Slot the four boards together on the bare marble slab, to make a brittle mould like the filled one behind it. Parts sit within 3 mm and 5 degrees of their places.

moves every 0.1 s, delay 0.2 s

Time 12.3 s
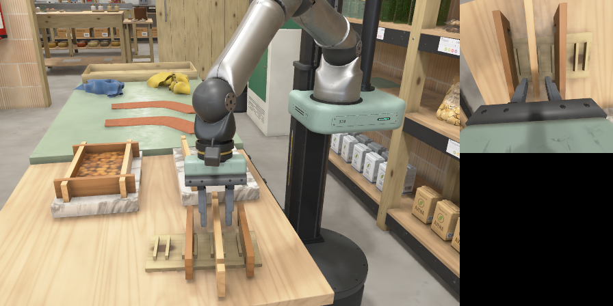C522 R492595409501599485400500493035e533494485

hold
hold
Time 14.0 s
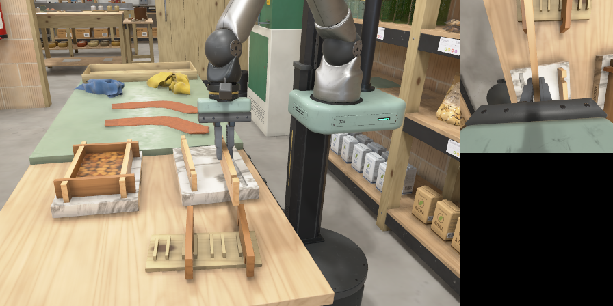C522 R496578451502599485401499486011e538461514

R505507550501497499500
R504509548501498499500
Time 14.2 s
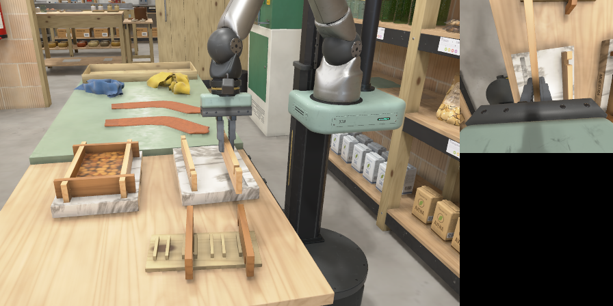C522 R497579462502599485401499484011e538457520

R503512542500498500500
R503513533
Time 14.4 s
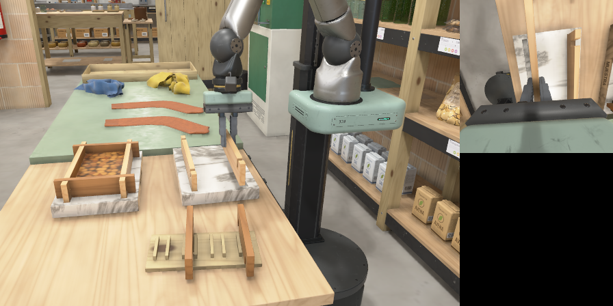C522 R498580474503599485402500482011e538454526

R502512520
R501511510
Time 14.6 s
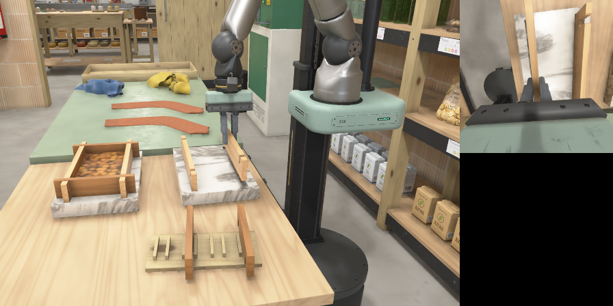C522 R499583483503599485402500480011e537453530

R501507505
hold
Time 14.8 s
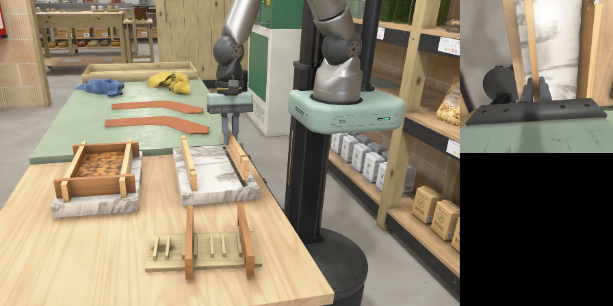C522 R500585488503599485402500480011e536453532

hold
hold
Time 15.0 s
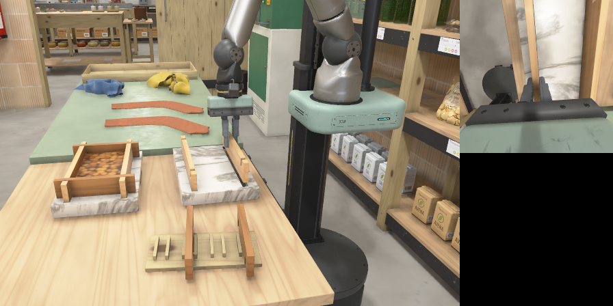C522 R500587489503599485402500480011e535454532

R499502499
R499505499
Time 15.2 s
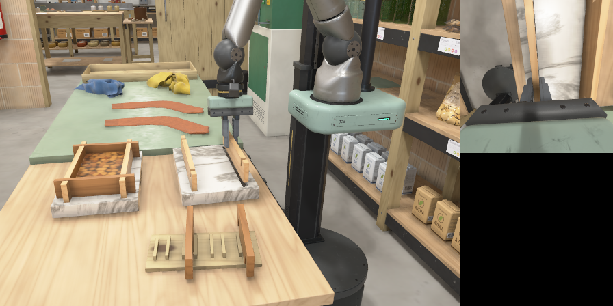C522 R500587489503599485402500480011e535454532

R500506500
R500505500
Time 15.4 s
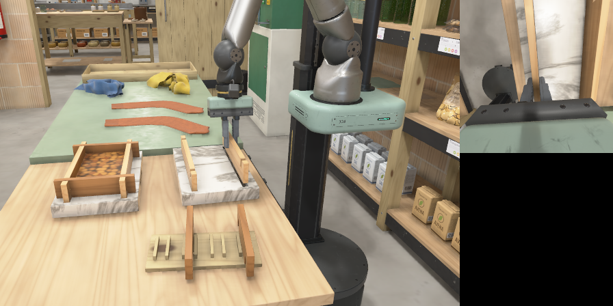C522 R500588489503599485402500480011e535454532

R500505500
R500505500
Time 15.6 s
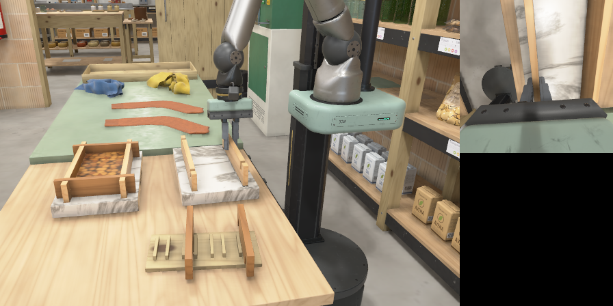C522 R500589489503599485402500480011e534455532

R500506500
R500505500
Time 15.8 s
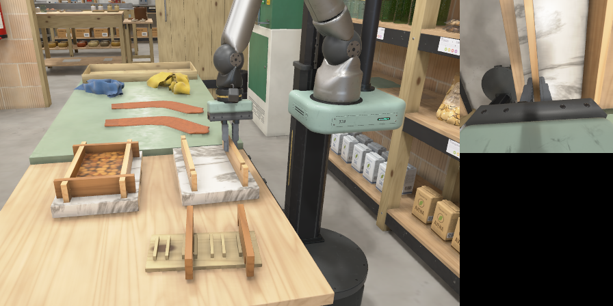C522 R500590489503599485402500480012e533456531

R500503500
hold
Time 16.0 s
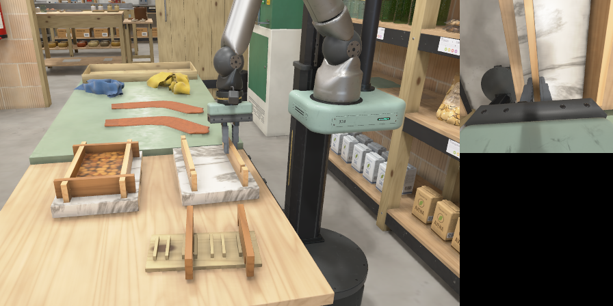C522 R500592489503599485402500480012e532456531

hold
R500502500500500500524
hold
R500502500
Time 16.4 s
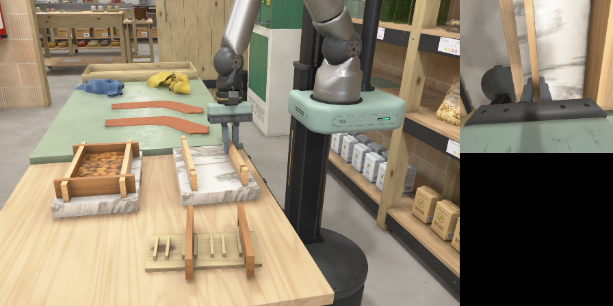C522 R500592489503599485402500480012e532456531

hold
hold
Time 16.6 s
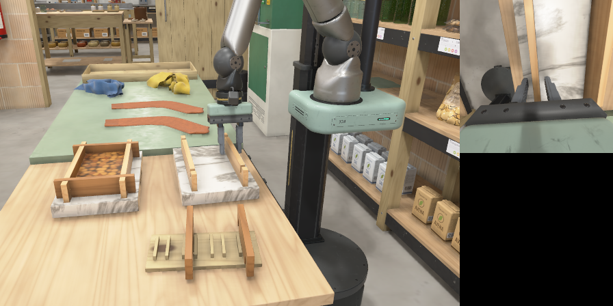C522 R500592489503599485402500480036e532457531

hold
R500492500
R500483499
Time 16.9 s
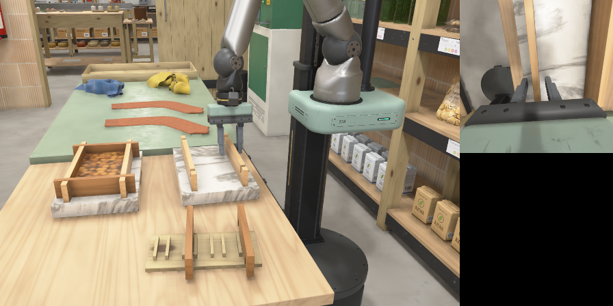C522 R500592489503599485402500480036e531457531

R500478496
R501478489
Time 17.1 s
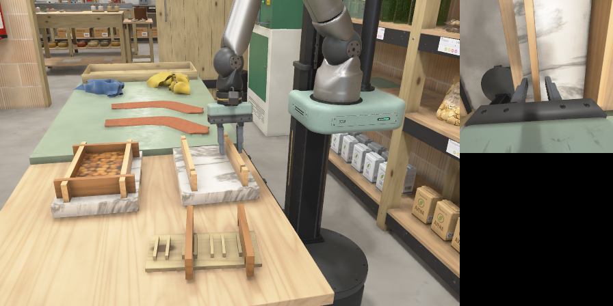C522 R500591489503599485402500480036e532456531

R502482475500501500500
R502487461
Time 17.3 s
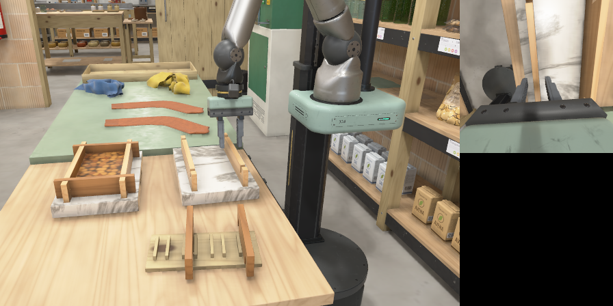C522 R500586489503599485402500480036e535454532

R503492452500502500500
R504494450500502500500
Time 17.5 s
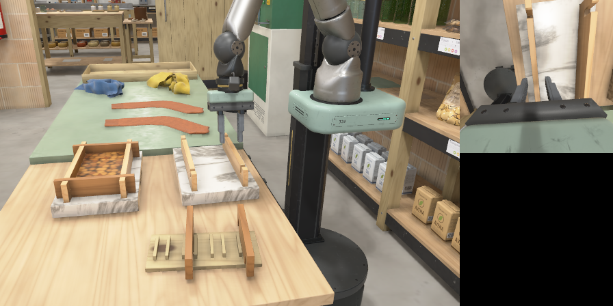C522 R500582484503599485402500481036e538452531

R504495449500502500500
R503497449500502500500
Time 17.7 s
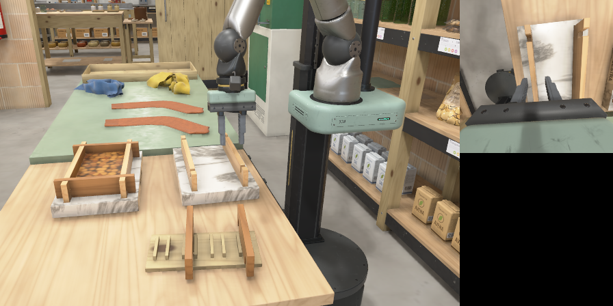C522 R501580473503599485402500482036e539454526

R503499449500503500500
R503500449
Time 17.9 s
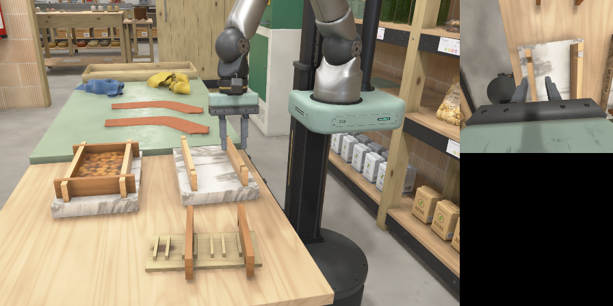C522 R501579462502599485401500484036e540456519

R504500449499502500500
R503501449499503500500
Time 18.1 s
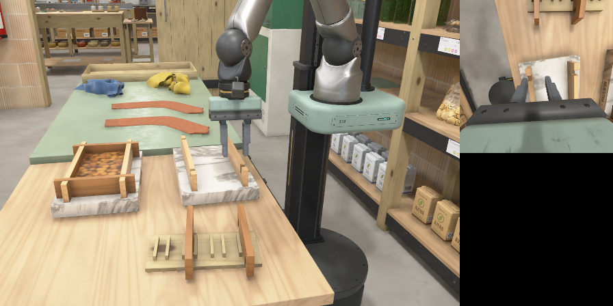C522 R502578451502599486401500486036e540459513

R503502449
R504504449500502501500
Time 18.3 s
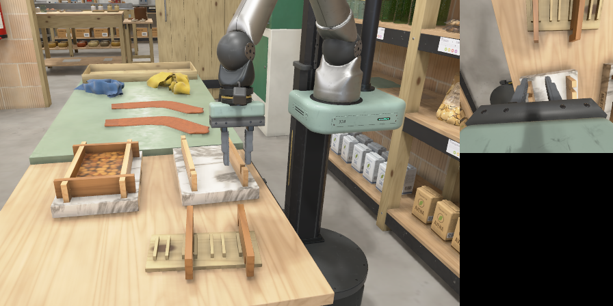C522 R503578440502599485401500487036e541463506

R504506449500503501500
R503507451
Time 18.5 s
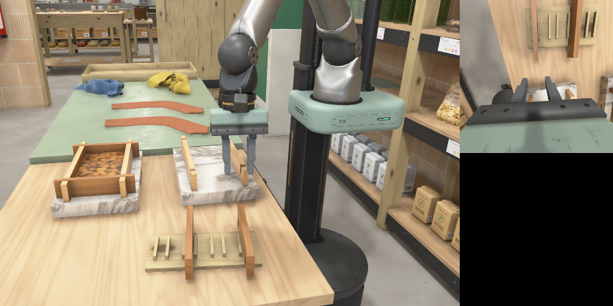C522 R504579428502599485401500489036e541468500

R502509458499501500500
R502510466499501500500
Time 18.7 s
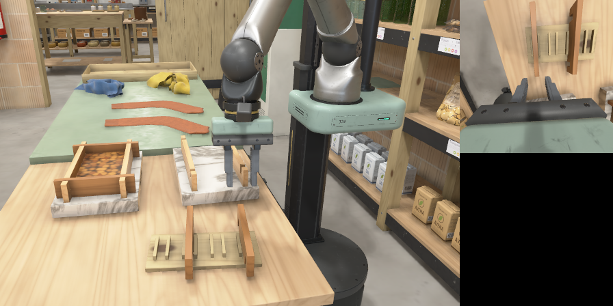C522 R505580417501599486400500491036e542475493

R502510477
R501509487
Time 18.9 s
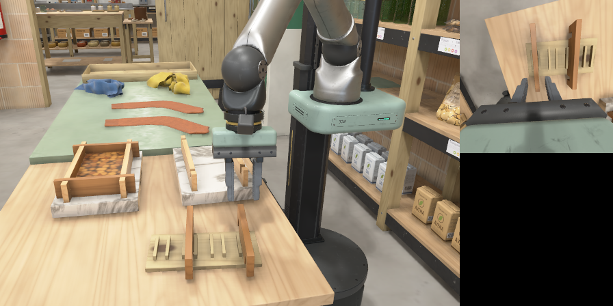C522 R505582407501599486400500492036e542482487

R500505495
hold
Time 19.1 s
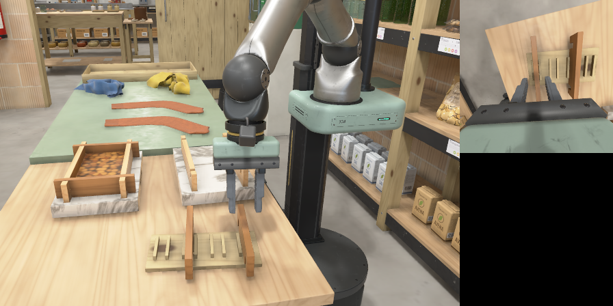C522 R505584402501599485400500492036e542487483

hold
R500507500
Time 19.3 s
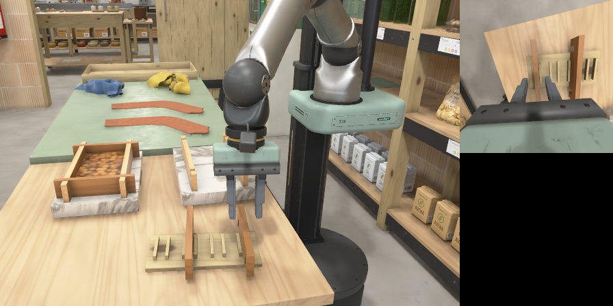C522 R505586401501599485400500493036e542489482

R500514500
R500521500
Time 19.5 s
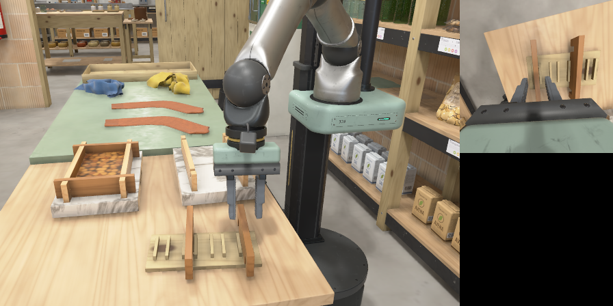C522 R505585401501599485400500493036e542489482

R500523500
R500519500
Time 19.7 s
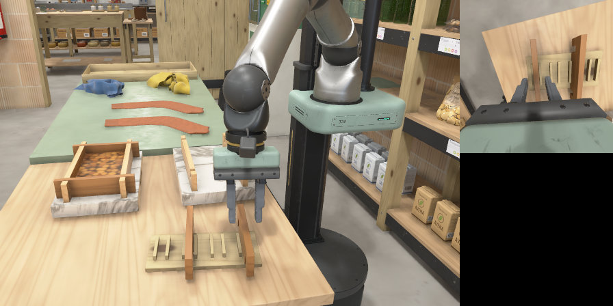C522 R505588400501599485400500493036e542491482

R500513500
R500506500
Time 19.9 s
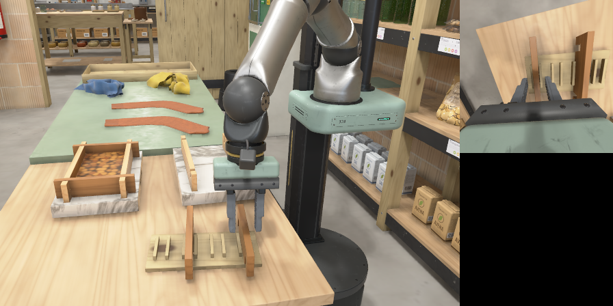C522 R505594400501599485400500492036e541493481

hold
hold
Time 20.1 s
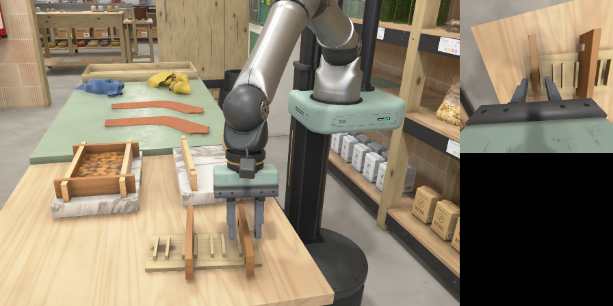C522 R505597401501599485400500492036e541495480

R500500500500501500464
hold
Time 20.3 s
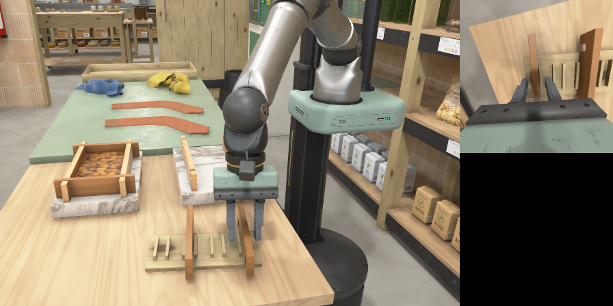C522 R505597400501599485400500492036e541495480

hold
hold
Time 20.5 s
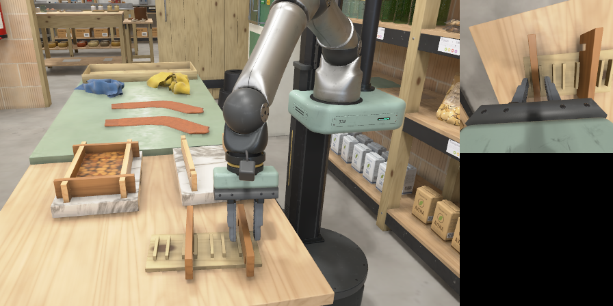C522 R505597400501599485400500493018e541495480

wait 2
R500492500
R500482501
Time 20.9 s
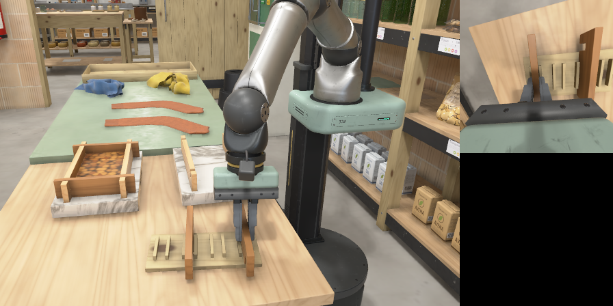C522 R505597400501599485400500493011e541495480

R499470503500505500500
R498463507500511500500
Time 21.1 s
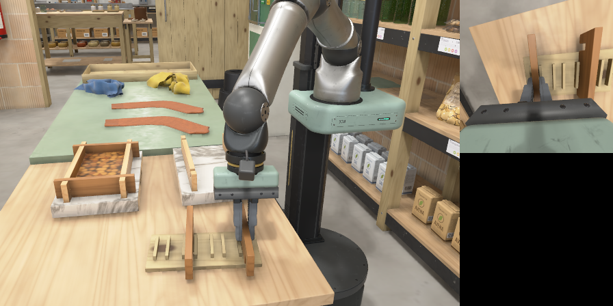C522 R505596400501599485400500493011e541494480

R496463513500518500500
R495468519500524500500
